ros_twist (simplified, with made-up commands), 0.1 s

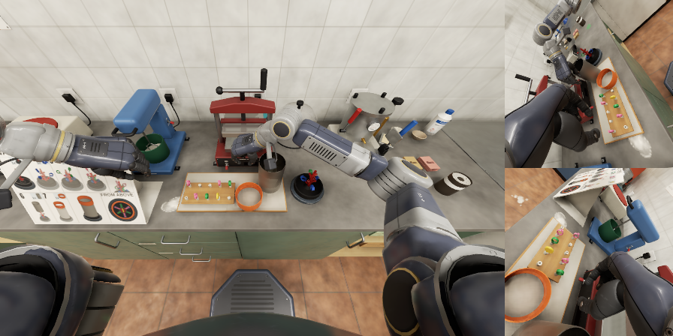R 491 30 171, 19 -1 -98, 13 99 2, 12, tips 15 27 124, 15 66 125, 7 43 74, -10 41 66, -21 39 59. L 351 291 290, 24 5 -97, -20 98 0, 12, tips 15 -28 124, 15 -66 125, 7 -43 74, -10 -40 66, -21 -39 59. Base. Head 0 53. Camera 108 1 641, 61 0 -80, 0 -100 0

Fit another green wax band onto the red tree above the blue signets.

right_twist: {linear: {x: -0.021, y: 0.144, z: -0.122}, angular: {x: 0.01, y: -0.28, z: 0.00}}
right_gripper: {position: 0.012}
right_thumb: {thumb_x: 0.000, thumb_y: 0.000, thumb_z: 0.000}
right_index: {index_x: 0.000, index_y: 0.000, index_z: 0.000}
right_middle: {middle_x: 0.000, middle_y: 0.000, middle_z: 0.000}
right_ring: {ring_x: 0.000, ring_y: 0.000, ring_z: 0.000}
right_little: {little_x: 0.000, little_y: 0.000, little_z: 0.000}
left_twist: {linear: {x: 0.000, y: 0.000, z: 0.000}, angular: {x: 0.00, y: 0.00, z: 0.00}}
left_gripper: {position: 0.013}
left_thumb: {thumb_x: 0.000, thumb_y: 0.000, thumb_z: 0.000}
left_index: {index_x: 0.000, index_y: 0.000, index_z: 0.000}
left_middle: {middle_x: 0.000, middle_y: 0.000, middle_z: 0.000}
left_ring: {ring_x: 0.000, ring_y: 0.000, ring_z: 0.000}
left_little: {little_x: 0.000, little_y: 0.000, little_z: 0.000}
cmd_vel: {linear: {x: 0.000, y: 0.000}, angular: {z: 0.00}}
head: {pan: 0.00, tilt: 0.00}
